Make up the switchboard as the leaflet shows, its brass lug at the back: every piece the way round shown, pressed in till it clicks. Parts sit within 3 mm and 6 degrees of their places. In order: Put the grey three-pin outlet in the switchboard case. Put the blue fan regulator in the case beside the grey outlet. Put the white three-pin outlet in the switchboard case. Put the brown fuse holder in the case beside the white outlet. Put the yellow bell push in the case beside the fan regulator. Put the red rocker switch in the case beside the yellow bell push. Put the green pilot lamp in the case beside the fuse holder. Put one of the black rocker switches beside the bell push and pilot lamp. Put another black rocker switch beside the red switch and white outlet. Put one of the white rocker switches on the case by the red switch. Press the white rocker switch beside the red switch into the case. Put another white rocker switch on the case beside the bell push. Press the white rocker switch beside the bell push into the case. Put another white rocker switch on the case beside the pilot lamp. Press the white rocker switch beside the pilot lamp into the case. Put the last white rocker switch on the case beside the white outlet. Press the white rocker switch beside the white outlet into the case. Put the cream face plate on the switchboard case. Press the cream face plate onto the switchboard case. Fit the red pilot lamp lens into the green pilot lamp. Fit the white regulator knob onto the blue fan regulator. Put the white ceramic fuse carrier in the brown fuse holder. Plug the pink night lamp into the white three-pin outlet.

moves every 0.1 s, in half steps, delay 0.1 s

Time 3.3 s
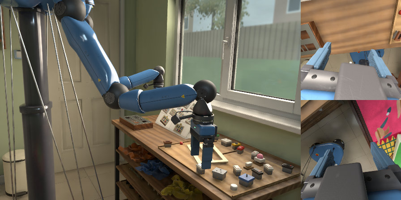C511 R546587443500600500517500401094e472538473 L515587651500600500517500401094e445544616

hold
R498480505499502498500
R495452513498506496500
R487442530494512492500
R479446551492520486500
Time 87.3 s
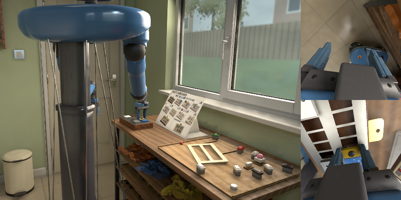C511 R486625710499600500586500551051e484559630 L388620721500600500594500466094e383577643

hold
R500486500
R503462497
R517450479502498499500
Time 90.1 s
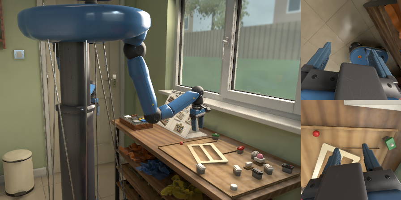C511 R579613615506600504573493568055e508582579 L388620721500600500594500466094e383577642

R587498431496494502500
R588498433496494502500
R589500435497496503500
R588500438497496503500
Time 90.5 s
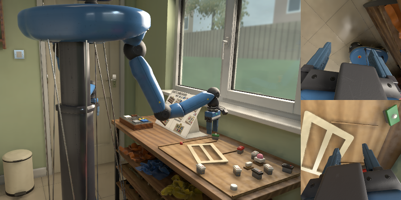C511 R598613600504600502570496571055e522576577 L388620721500600500594500466094e383577642

R588498438497496503500
R587498440498496501500
R585500446498494501500
R575504452
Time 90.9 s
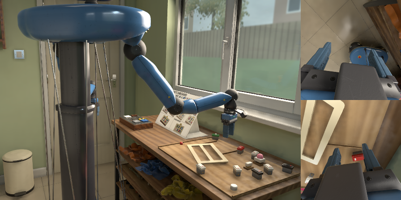C511 R617613586501600500568499573055e538566574 L388620721500600500594500466094e383577642

R561510461500498500500
R541510475500498500500
hold
R504500500
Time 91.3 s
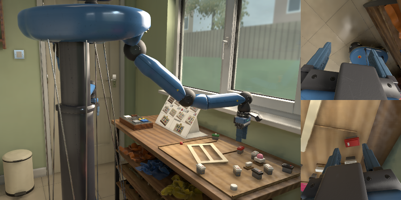C511 R630615577499600500566501575055e551555571 L388620721500600500594500466094e383577642

hold
hold
R501520502
R503538501500502500500
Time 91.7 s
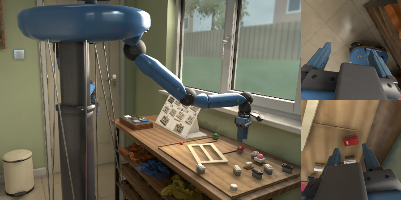C511 R631615577500600500566500575055e551554571 L388620721500600500594500466094e383577642

R503542501
R503536501
R500532500
R500526500
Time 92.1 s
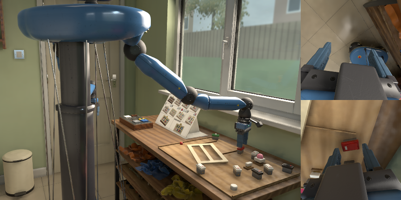C511 R631624578499600500567501575055e553552571 L388620721500600500594500466094e383577642

R500514500
hold
hold
hold
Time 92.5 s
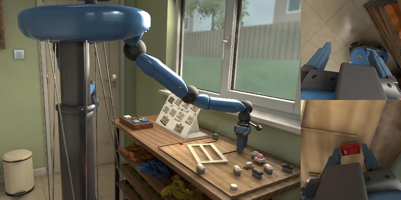C511 R631627578500600500567500575055e554551571 L388620721500600500594500466094e383577642

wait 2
R497498499
hold
R500500500
hold
